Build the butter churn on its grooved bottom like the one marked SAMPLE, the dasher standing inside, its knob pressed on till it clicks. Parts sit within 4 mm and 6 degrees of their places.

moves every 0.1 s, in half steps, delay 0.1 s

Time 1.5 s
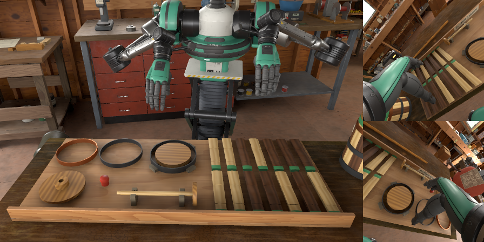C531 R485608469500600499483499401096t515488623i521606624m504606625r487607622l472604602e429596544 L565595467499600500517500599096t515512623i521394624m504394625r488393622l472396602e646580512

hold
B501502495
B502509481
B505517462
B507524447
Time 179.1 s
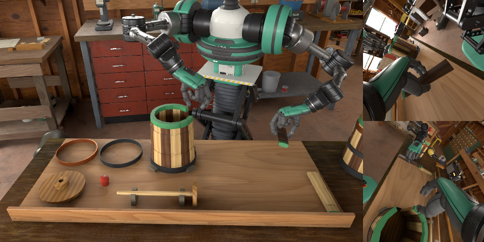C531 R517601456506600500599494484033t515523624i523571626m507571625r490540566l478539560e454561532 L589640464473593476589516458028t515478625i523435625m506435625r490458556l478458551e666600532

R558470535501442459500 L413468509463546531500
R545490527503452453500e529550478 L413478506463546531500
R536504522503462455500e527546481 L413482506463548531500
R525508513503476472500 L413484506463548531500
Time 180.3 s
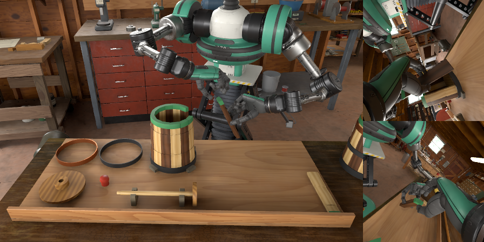C531 R530599463539591510588460523033t515523624i523571626m507571625r490540566l478539560e462573526 L545629466414545478525501403028t515477625i523435625m506435625r490458556l478458551e648616510

L500498500500500500500
L500500500
hold
R500502500t500502501i500497500m500497500
R504508500502500501500t500502500i500498500m500498500r500500499l501500499
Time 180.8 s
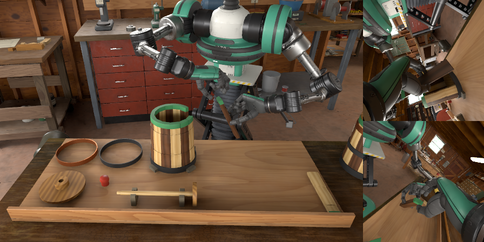C531 R530599463539591510588460523033t515523624i523571626m507571625r490540566l478539560e462573526 L545629466414545478525500403028t515477625i523434625m506435625r490457556l478458551e648616509

R510518499t500510498i500494499m499494498r500501498l501500498
R513528501502498501500t500503500i500498500m500498500r500501500l501500500
R515532502502498501500t500507499i500496499m500496499r500500499l500500499
R512528503t500496501i500502500m500502501r500500501l500500501
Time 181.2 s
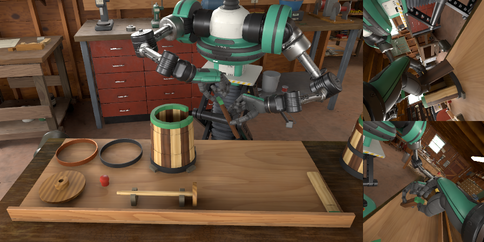C531 R532602463539592511589460523022t515529623i523566625m506566624r490541565l479539559e463574526 L545629466414545478525501403028t515477625i523434625m506435625r490457556l478458551e648616509

R511522502
Rr500500501
R502504501
hold
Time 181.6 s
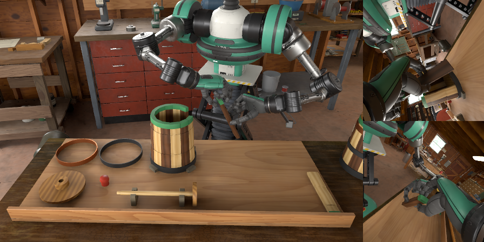C531 R534607463538592512589460524027t515526624i523568625m506568625r490540566l479539560e464577525 L545629466414545478525501403028t515477625i523434625m506435625r490457556l478458551e648616509

hold
Rt500508501i498496501m498495501
hold
Rt501510500i499496500m498495501
Rt501507499i500496500m499494500
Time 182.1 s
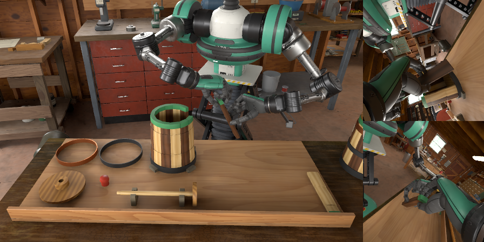C531 R534607463538592512589460524015t516533625i521564626m504563627r490540566l479539560e464577525 L545629466414545478525501403028t515477625i523434625m506435625r490457556l478458551e648616509

Ri500496500m500494499
Rt500504499i500496500m500493498
Rt500507498i499496500m501493498
Rt500511497i499496500
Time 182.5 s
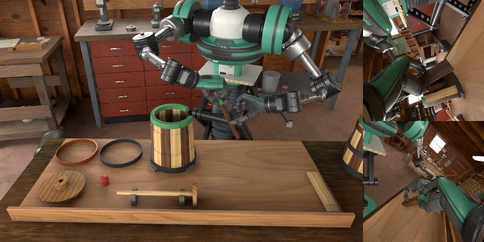C531 R534607463538592512589460524010t516535625i521561626m504559627r490540566l479539560e464577525 L545629466414545478525501403028t515477625i523434625m506435625r490457556l478458551e648616509

Rt500513496i499496500
Rt500515496i500494499
Rt500516495
hold
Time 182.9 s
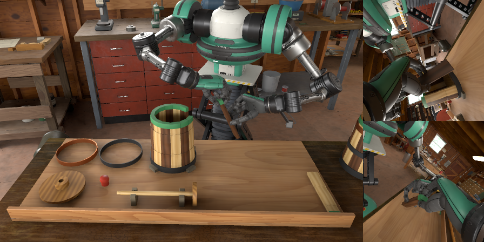C531 R534607463538592512589460524009t516536625i521561627m504560627r490540566l479539560e464577525 L545629466414545478525501403028t515477625i523434625m506435625r490457556l478458551e648616509

Lt500480495i499509498m500509497
Lt500493499i500503499m500503499
Lt500501500i500499500m500499500
Lt500501500i500499500
Lt500501500i500498500m500498500
Lt500502500i500498500m500498500
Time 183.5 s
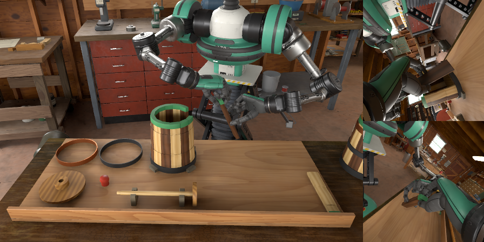C531 R534607463538592512589460524009t516536625i521561627m504560627r490540566l479539560e464577525 L545629466414545478525501403032t515480625i524433625m506433626r490457556l478458551e648616509

Lt500505500i500494500m500493500r500501501l500501501
Lt500504499r500501502
Lt500500499i500496500r500502506l501502505
Lt500498500r500501504l501501504
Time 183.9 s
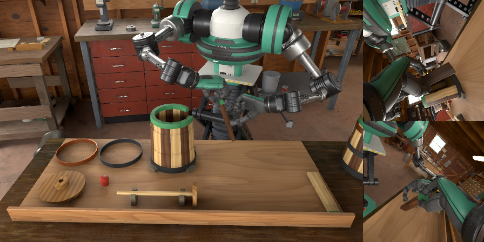C531 R534607463538592512589460523009t516537625i522561627m504561628r490540566l479539560e464577525 L545629466414545478525501403041t515484625i524427625m506427626r490458557l478459551e648616509

R497498501501500503500 L503498499l501501506e505494499
R486500501498502511500 L516496496502496497500t500498500r500502503e515486502
R471502501494506522500 L536492491506490494500r500502503l501501503e526480511
R453504509487510537500 L561486483513482489500r500501503l500500502
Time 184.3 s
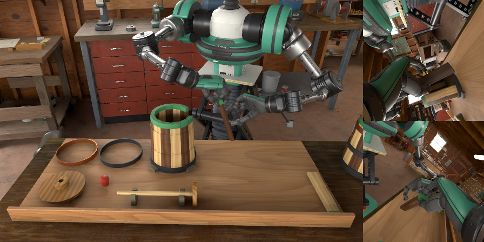C531 R532608463534594511591465523009t516537625i522561627m504561628r490540566l479539560e462574526 L547628466415547477527501404040t515481624i524426625m506426626r490460563l479461558e651613510

R439504517481510547500e450446533 L580486471520476486500l500500501
R436508522478506545500e450450537 L588496457526470480500r500499502
R444512523477500535500e456464539 L585512444529464475500
R474516520479504523500 L581524432534458471500
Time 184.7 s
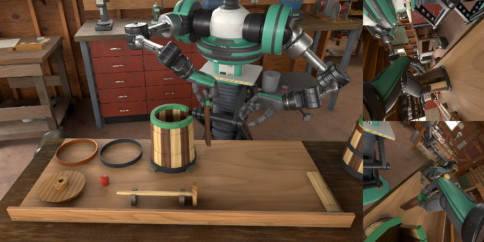C531 R519610466505600496598496520009t516537625i522561627m504561628r490540566l479539560e453566533 L564627459426560470544511411040t515480624i524426625m506426626r490460565l478461560e658606514

R504512512483512513500 L577530425535454472500
R519508507489514507500 L576534424536454470500
R520504502493512503500 L577534422535454469500e513458470
R512502500 L575534421535456469500e509452461
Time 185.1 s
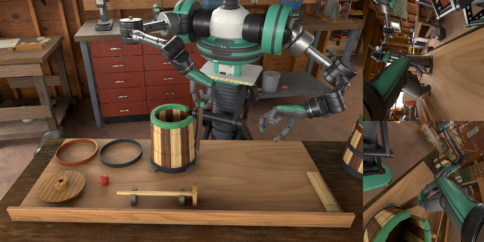C531 R518612468495599485599507513009t516537625i522561627m504561628r490540566l479539560e449564537 L581635443450581469572519434040t515480624i524426625m506426626r490460566l479461560e661599510

R504502500497504501500 L575536421534456471500e502456457
R502500501 L576536420534454471500
L576536420535454469500
L576534420535456469500
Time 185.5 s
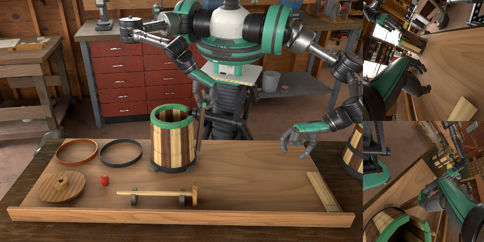C531 R520613468494598483599508510009t516537625i522561627m504561628r490540566l479539560e449564537 L598643428477595479592515465040t515480624i524426625m506426626r490460566l479461560e660592500

L571538424533458473500
L556542438525466478500
R500500500 L538546455517476482500
L519538476509486489500
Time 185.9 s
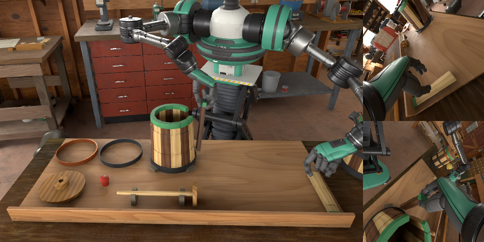C531 R520613468494598483599508510009t516537625i522561627m504561628r490540566l479539560e449564537 L612651414497600497600503493040t515480624i524426625m506426626r490460566l479461560e650595490

L505526491
L500514500
L498508499
hold
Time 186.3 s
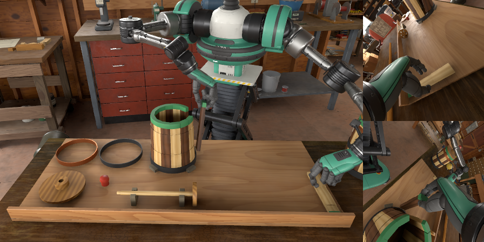C531 R520613468494598484599507510009t516537625i522561627m504561628r490540566l479539560e449564537 L614656412500600500600500498040t515480624i524426625m506426626r490460566l479461560e648596489

hold
L499498502500500500500
hold
hold
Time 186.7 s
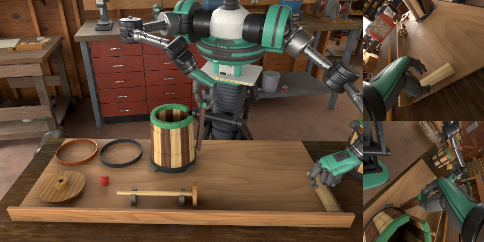C531 R520613468494598484599507510009t516537625i522561627m504561628r490540566l479539560e449564537 L614657412500600499600500497040t515480624i524426625m506426626r490460566l479461560e648597489

L500500500e505484496
Le511470493
Le512464491
Le511470493
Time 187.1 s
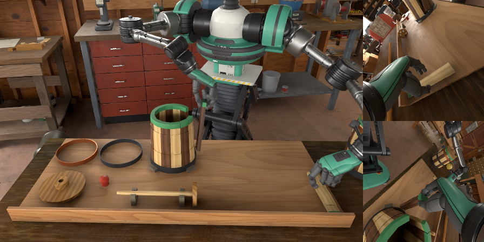C531 R520613468494598484599507510009t516537625i522561627m504561628r490540566l479539560e449564537 L614657412501600499600499497040t515480624i524426625m506426626r490460566l479461560e650592488

Le510468492
Le507470492
Le505470491
Le502474492
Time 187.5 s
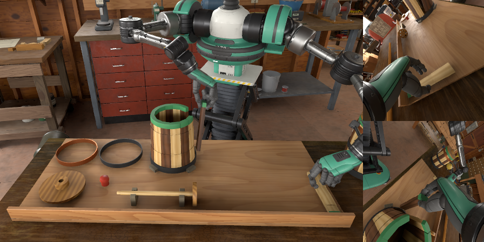C531 R520613468494598484599507510009t516537625i522561627m504561628r490540566l479539560e449564537 L614657412501600499600499497040t515480624i524426625m506426626r490460566l479461560e651587487

Le502476492
Le501476491
Le501478494
Le500478493
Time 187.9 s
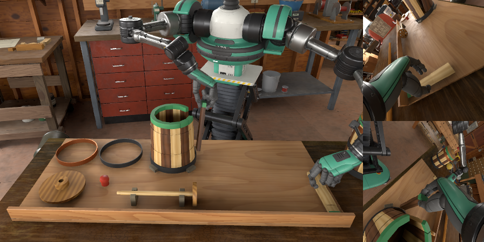C531 R520613468494598484599507510009t516537625i522561627m504561628r490540566l479539560e449564537 L614657412500600499600500497040t515480624i524426625m506426626r490460566l479461560e651581485

Le498480492
hold
Le499488495
hold
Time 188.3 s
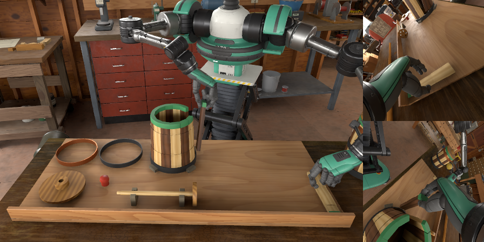C531 R520613468494598484599507510009t516537625i522561627m504561628r490540566l479539560e449564537 L614657412500600499600500497040t515480624i524426625m506426626r490460566l479461560e651578484

hold
hold
hold
R480498498501498498500 L502508501502500501500
R463498496502496497500 L500518500
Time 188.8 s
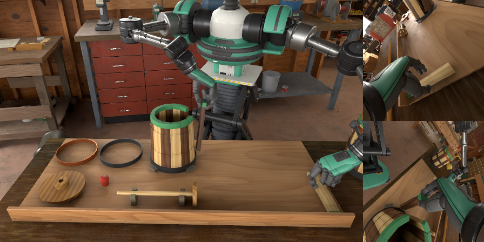C531 R520613468494598484599507510009t516537625i522561627m504561628r490540566l479539560e449564537 L614657412500600499600500497040t515480624i524426625m506426626r490460566l479461560e651577483

R462500494500496496500 L498526499
R476502497502496497500 L497528501
R490504497501500498500 L500522500
R499506497500504500500 L500516500
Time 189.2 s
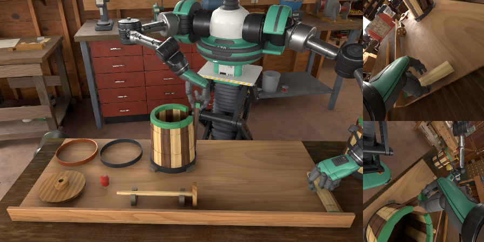C531 R513613467497599484599505513009t516537625i522561627m504561628r490540566l479539560e447566539 L614661412500600500600500497040t515480624i524426625m506426626r490460566l479461560e649579482

R504508498 L500508500
R504508498500504500500
R507508497500506500500 L502502501501500498500
R506508494501506498500
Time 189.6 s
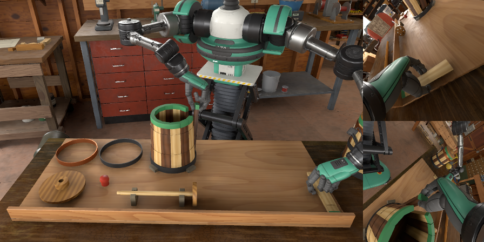C531 R514614466497599485599504510009t516537625i522561627m504561628r490540566l479539560e448567538 L614664412500600500600500497040t515480624i524426625m506426626r490460566l479461560e648580482

R494508483509508493500
R479508469514508488500e517510482 Lt500501500
R470508461519508484500e523512477
R469510463519508484500
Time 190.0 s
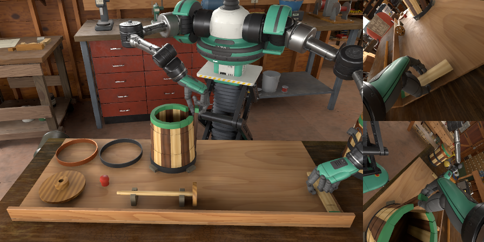C531 R512616462502600492600498505009t516537625i522561627m504561628r490540566l479539560e451568535 L614664412501600501600499497040t515480624i524426625m506425625r490460566l479461560e648580482

R479516473514506488500
R489514487
R498510496
hold
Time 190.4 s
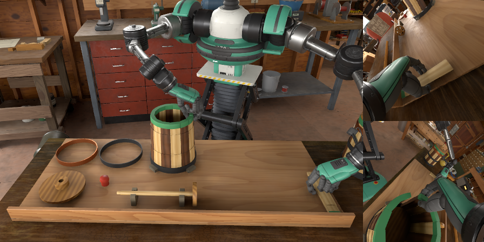C531 R508619458509600500600491501009t516537625i522561627m504561628r490540566l479539560e454571533 L614664412501600501600499497040t515481624i524426625m506426625r490460566l479461560e648580482

R500502500502500501500 Lm501500500
hold
Lt501500501
Rt498501500i500495499m500495498 Lt500498501i500503500m500503500
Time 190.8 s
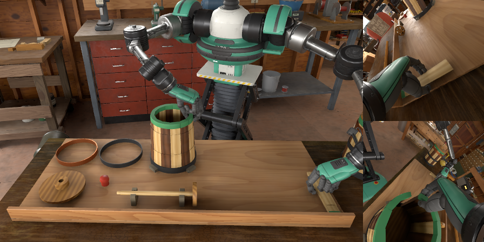C531 R508619457509600501600491501009t516537625i522561627m504561628r490540566l479539560e454571532 L614664412501600500600499497040t515481624i524426625m507426625r490460566l479461560e648580482

Rt499500500i500498500m500498500 Lt500495500i500505500m500505500
Rt500500499i500501500m500501500 Lt500494500i500505500m499505500
Rt501501499i500502500m500502500 Lt500494500i500505500m500505500
Rt501500500i499503500m500503500 Lt500494500i500505500m500505500
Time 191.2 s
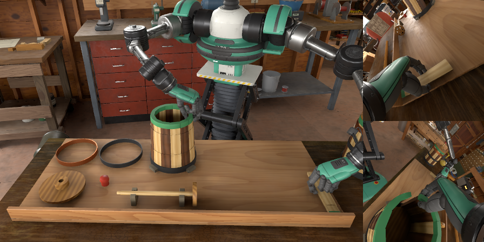C531 R508619457509600501600491501011t515535625i522561628m504561628r490540566l479539560e454571532 L614663412501600501600499497034t515479625i524430625m507430625r490460566l479461560e648580482

Rt500498500i499503500m500503500 Lt500498499i500501500m500502500
Rt500495500i499505499m500505499 Lt501489498i500503499m499503499r500500499l500500499
Rt500490499i501507498m501508498 Lt502479495i499507498m499507497r500500497l501500497
Rt500490499i502507498 Lt503472492i499511497m499510496
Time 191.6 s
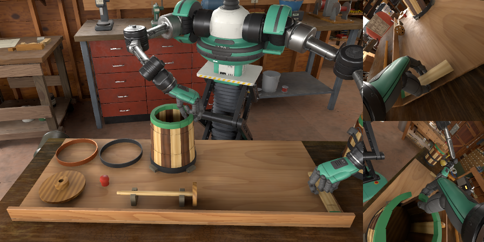C531 R508619458509600501600491501019t515532625i521566627m504566627r490540566l479539560e454571532 L614663412501600501600499497031t515478625i524433625m506433625r490460565l478461559e648580482

Ri502504499m502504499 Lm500509496r500500497l501499497
Ri502501500m501501499 Li499511497m500510496r500500497
Li498511497l500500498
Rm500499500 Lr500500497l500500498
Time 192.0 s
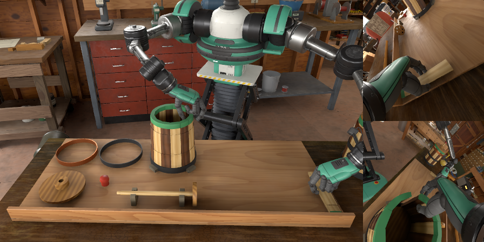C531 R508619457509600501600491501033t515523624i524571626m506571625r490540566l479539560e454571532 L615664412501600501600499497028t515476624i524433625m506433625r490460561l479460555e648580482

Ll500500498
Lr500499497l500499498
hold
R500496500 L496498500
R500482500 L495486501t502475493r500499499l500499498
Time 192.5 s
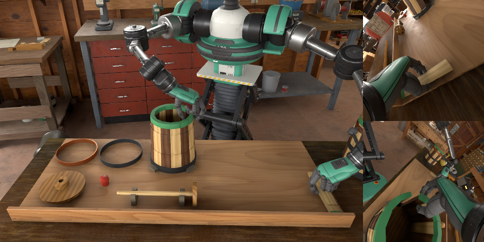C531 R508619457509600501600491501033t515523624i524571626m506570625r490540566l479539560e454571532 L615664412501600501600499497028t515476624i523433625m506433625r490459557l478459553e648580482

R500466500 L492468505498502503500
R500456500 L483444518493510508500
R503456502 L463428534485518514500r499499499
R513460505498496503500 L440426557474530520500
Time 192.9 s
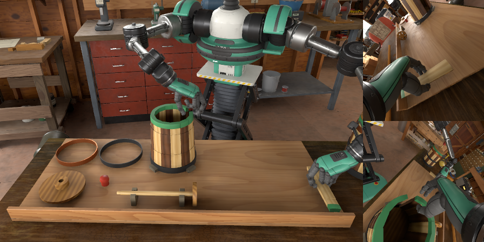C531 R508611457509600501600491501033t515523624i524571626m506570625r490540566l479539560e454568532 L610654415496600495599504491028t515476624i523433625m506433625r490458556l478458551e654576486

R528462508499490506500e512472488 L421430574468540525500
R549452511500484504500e522470483 L411436582465546531500
R564442513501480498500e529474478 L410444581464548532500
R566450514503478479500e527500479 L408456580463548531500
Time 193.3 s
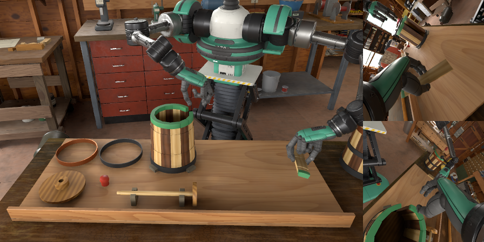C531 R517602459507600501599493511033t515523624i524571626m506570625r490540566l479539560e458563529 L592640430473593476590516459028t515476624i523433625m506433625r490458556l478458551e663569496

R557470513508478460500e522528483 L408470580463548531500
R545490511509482454500 L406478579463548531500
R535500507509486458500 L404480578464548532500
R523510504505492473500 L406482579464548532500
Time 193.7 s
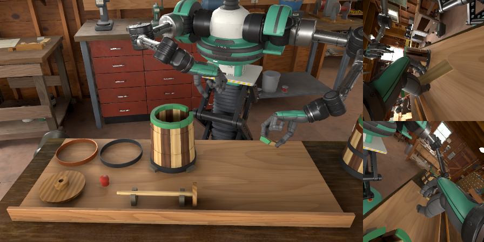C531 R527598462530595508593469522033t515523624i524571626m506570625r490540566l479539560e461568526 L574635444449579467570517431028t515476624i523433625m506433625r490458556l478458551e664568498

R512510503503498488500 L407484577462548533500
R505506503500500496500 L408484576463548531500
R503504502 L413486571466546529500
L432488555472536523500
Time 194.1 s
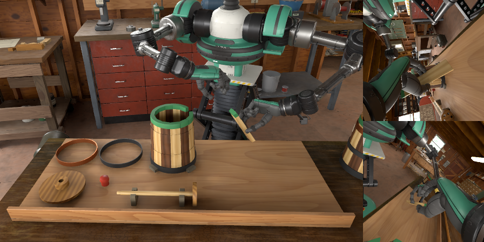C531 R530599463539592510589460523033t515523624i524571626m506570625r490540566l479539560e462573526 L554631459423557472540508409028t515476624i523433625m506433625r490458556l478458551e662571495

L452492537481524516500e483508478
L475494518490512508500e489502487
L491496507
L500500504500502500500
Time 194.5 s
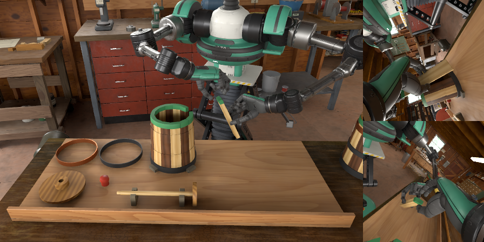C531 R531599463539592510589460523033t515523624i524571626m506570625r490540566l479539560e462573526 L545629466414546478525500403028t515476624i523433625m506433625r490458556l478458551e658574490

hold
hold
hold
R502508504i500499500
R506518506t500505499i500496499m500497499r500500499l500500499
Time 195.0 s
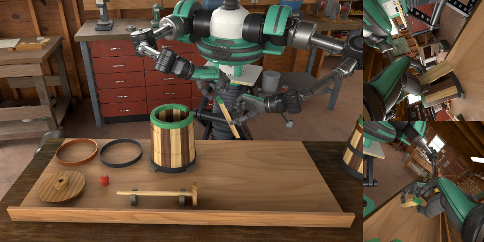C531 R531600463539592510589460523032t515523624i524571626m506570625r490540566l479539560e462573526 L545629467414546478524500403028t515476624i523433625m506433625r490458556l478458551e658574490

R510526506498498499500t500501501i500497500m500498500r499500500l500500499
R513528505t500502500m500498499r499500500
R513526505t500510498i499494499m500495498r500500498l500500499
R510520503t500501500i500499500m500499500r501500500l500500501
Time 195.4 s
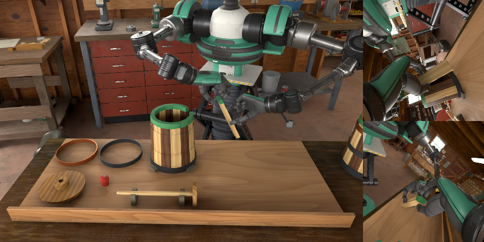C531 R533605464539591510588460525024t515528624i523566625m506567624r490540565l479539559e462576526 L545629467414546478525500403028t515476624i523433625m506433625r490458556l478458551e658574490

Ri500502500m501501501 L500498500
R502502501r500500501
hold
Rm500501500
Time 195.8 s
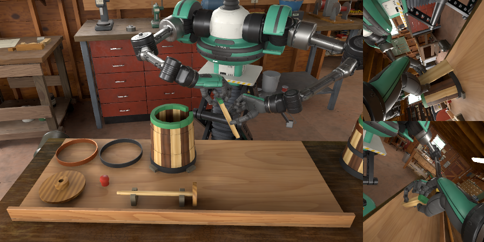C531 R534607464539591510588460524027t515526624i523568625m507568625r490540566l478539560e463577526 L545629466414546478525500403028t515476624i523433625m506433625r490458556l478458551e658574490

Rt501507500i498496500m498495501 Lt501476493i499512497r500499500
Rt500508501m498495501
Rt500508501i499496501m498495501
Rt500507500i500496500m499495500
Ri500496500m499494499
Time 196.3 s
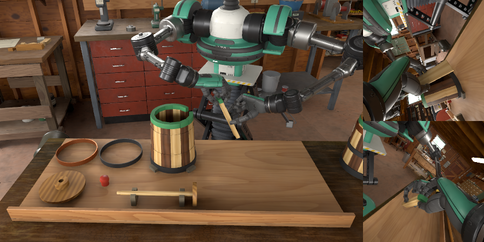C531 R534607464539591510588460524014t515534625i522564626m504562626r490540566l478539560e463577526 L545629466414546478525500403028t514476624i524433625m506433625r490457556l478458551e658574490

Rt500504499i499496500m500494499
Rt500506498i499496500m500493499
Rt500508498i499496500
Rt500510497i500496500m500493498
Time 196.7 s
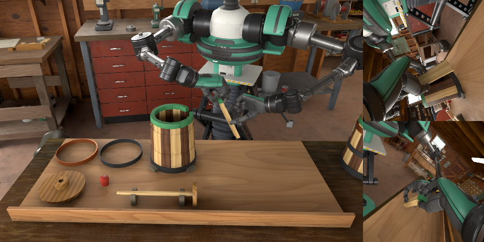C531 R534607464539591510588460524010t515535625i521561626m504559627r490540566l478539560e463577526 L545629466414546478524500403028t514476624i524433625m506433625r490457556l478458551e658574490

Rt500512496i500495499
Rt500513496i500494498
Rt500515495
hold
Lt502482495i499509497m500508497
Lt500494499i500503499m500503499
Lt500501500i500499500m500499500
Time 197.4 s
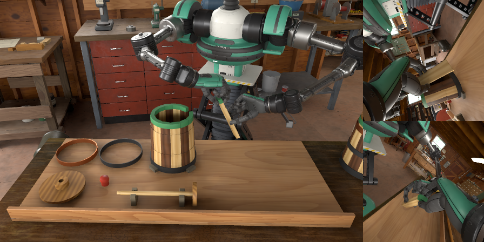C531 R534607464539591510588459524009t515535625i521560627m503559627r490540566l478539560e463577526 L545629466414546478524500403029t514476624i524433625m507433625r490457556l478458551e658574490

Lt500501500i500499500m500499500
Lt500501500i500498500m500498500
Lt500502500i500498500m500498500
Lt500504500i500494500m500495500r500501501l500501501
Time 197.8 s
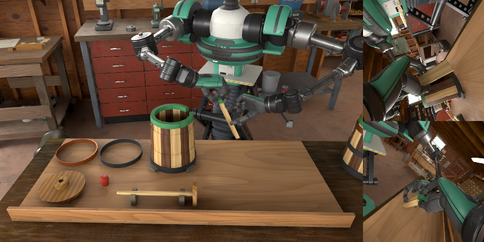C531 R534607464539591510588459524009t515536625i521560627m503559627r490540566l478539560e463577526 L545629466414546478525500403034t514479625i524430625m507430625r490457556l478458551e658574490

Lr500500503
Lt501501500i499497500r500501504l501502505
Lr500503505l501501504
R497500501499500502500 L502498501r500502506l501502504
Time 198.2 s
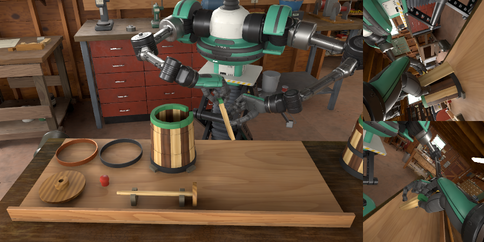C531 R534607464539591510588460524009t515536625i521561627m503559628r490540566l478539560e463577526 L545629466414546478525500403041t515481625i524425625m507426625r490459561l478460555e658574490

R489500503497498512500 L516492505500498500500r500501505l501501503
R480502507494496526500e493464500 L533484508503496499500
R469504516488490544500e487446502 L543480507509488493500l500500502
R464510530482484557500e485438505 L543484502518478485500r500500501
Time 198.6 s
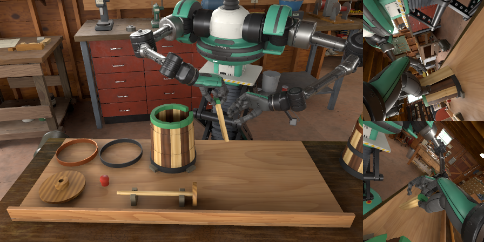C531 R529608465523597506593477529009t515536625i521561627m503559628r490540566l478539560e461571527 L550626467415548476528502404041t515481625i523426625m507426625r490460565l479461558e662571495

R467518539481480559500 L529496494527466479500l500500501
R476518537481480551500 L514504485534460474500
R489518526487488537500 L504512481536456470500
R500512512492494521500 L502512480537454469500
